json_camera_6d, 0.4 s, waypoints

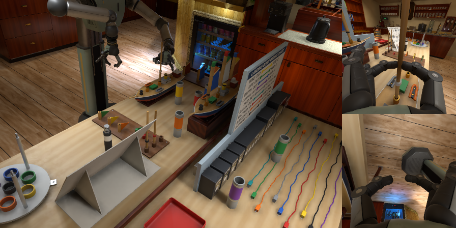R -379 -310 1682, -12 79 60, -91 -33 25, 24, tips 0 -22 129, 23 102 129, 0 20 131, -23 102 129. L -63 -312 1618, -21 55 -81, -97 -18 13, 5, tips 0 13 129, 23 -79 145, 0 -9 130, -23 -77 145. Base. Camera 1726, 7 -82 -57
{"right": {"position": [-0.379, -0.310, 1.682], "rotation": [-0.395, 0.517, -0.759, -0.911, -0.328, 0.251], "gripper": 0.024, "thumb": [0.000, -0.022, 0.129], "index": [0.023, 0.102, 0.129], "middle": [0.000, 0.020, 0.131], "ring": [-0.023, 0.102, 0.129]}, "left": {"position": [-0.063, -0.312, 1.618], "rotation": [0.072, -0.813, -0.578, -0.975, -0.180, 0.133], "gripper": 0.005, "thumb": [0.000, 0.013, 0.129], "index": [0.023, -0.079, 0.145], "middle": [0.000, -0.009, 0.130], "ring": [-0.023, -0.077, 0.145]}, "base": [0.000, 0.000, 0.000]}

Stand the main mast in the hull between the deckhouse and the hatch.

{"right": {"position": [-0.379, -0.310, 1.682], "rotation": [-0.395, 0.516, -0.760, -0.911, -0.327, 0.252], "gripper": 0.024, "thumb": [0.000, -0.022, 0.128], "index": [0.023, 0.103, 0.129], "middle": [0.000, 0.020, 0.131], "ring": [-0.023, 0.102, 0.129]}, "left": {"position": [-0.064, -0.306, 1.622], "rotation": [0.072, -0.813, -0.578, -0.975, -0.180, 0.133], "gripper": 0.000, "thumb": [0.000, 0.008, 0.126], "index": [0.023, -0.079, 0.145], "middle": [0.000, 0.001, 0.125], "ring": [-0.023, -0.077, 0.146]}, "base": [0.000, 0.000, 0.000]}
